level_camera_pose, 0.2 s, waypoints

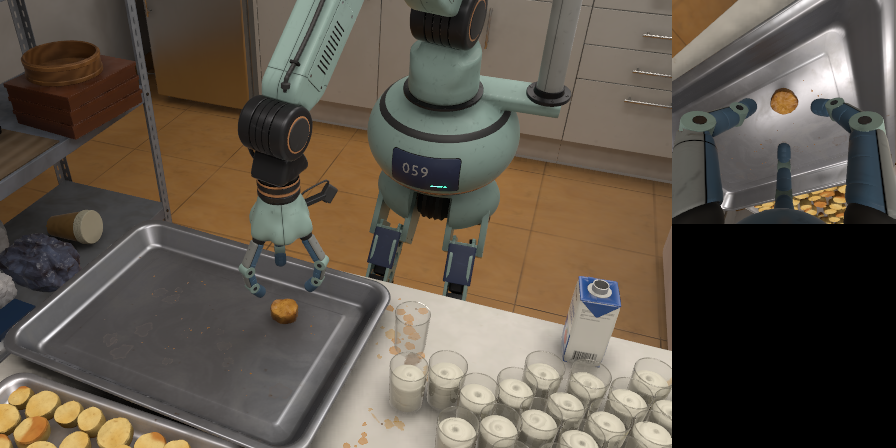R -76 639 765, 0 100 0, 17 0 -99, 69, tips 0 -43 146, 37 21 146, -37 21 146. Camera 720, 0 58 82, 100 -1 0
R481660441500600500517500401069t500500500i500500500m500500500

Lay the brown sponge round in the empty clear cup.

R481661441500600500518500402064t500505500i496498500m504498500
